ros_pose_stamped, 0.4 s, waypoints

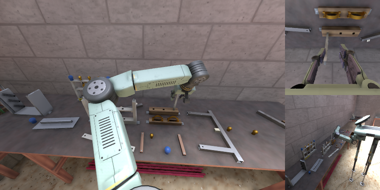R 741 -172 214, 54 2 -84, -2 100 1, 42. Base. Head 4 35. Camera 244 6 559, 82 6 -57, 7 -100 0
pose: {position: {x: 0.7408, y: -0.1722, z: 0.2144}, orientation: {x: -0.009, y: 0.960, z: 0.006, w: 0.280}}
gripper: {position: 0.0421}
base: {forward: 0.0000, left: 0.0000, turn_left: 0.000}
head: {pan: 0.072, tilt: 0.602}

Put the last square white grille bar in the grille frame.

pose: {position: {x: 0.7655, y: -0.1995, z: 0.1909}, orientation: {x: -0.006, y: 0.960, z: 0.000, w: 0.281}}
base: {forward: 0.0001, left: -0.0002, turn_left: 0.000}
